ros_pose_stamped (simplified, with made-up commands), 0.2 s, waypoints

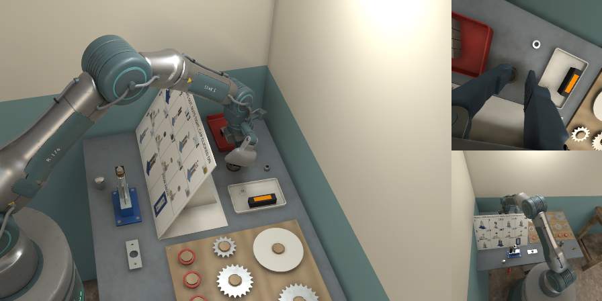R 528 482 74, 17 9 -98, 47 -88 0, 29. Base. Camera 559 -493 1145, -6 68 -73, 99 13 4
pose: {position: {x: 0.5279, y: 0.4821, z: 0.0743}, orientation: {x: -0.966, y: -0.241, z: -0.091, w: 0.022}}
gripper: {position: 0.0290}
base: {forward: 0.0000, left: 0.0000, turn_left: 0.000}

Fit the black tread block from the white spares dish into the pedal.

pose: {position: {x: 0.5490, y: 0.4335, z: 0.0705}, orientation: {x: -0.971, y: -0.219, z: -0.095, w: 0.019}}
base: {forward: 0.0002, left: 0.0000, turn_left: 0.000}
